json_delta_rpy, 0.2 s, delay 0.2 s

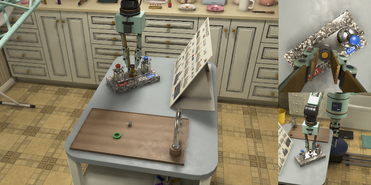R 1036 -133 112, 0 0 -100, -1 -100 0, 29. Base. Camera -140 -466 765, 80 21 -56, 23 -97 -3

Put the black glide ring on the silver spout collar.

{"arm": {"position": {"x": 0.2, "y": 0.1, "z": -4.2}, "grip": 0.00}}
